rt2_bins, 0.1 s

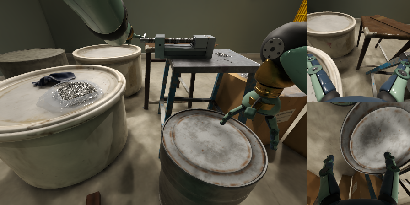R 403 80 453, 0 0 -100, 0 100 0, 83, tips 0 -50 96, 0 49 97. L 547 666 563, 69 65 -33, 70 -71 4, 83, tips 0 73 80, 0 -72 81. Head 46 33. Camera 113 66 668, 58 60 -54, 72 -70 0

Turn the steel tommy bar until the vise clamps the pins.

0 128 128 128 128 128 128 0 128 128 128 128 128 128 128 128 128 128 128 128 0 128 128 128 128 128 128 128 128
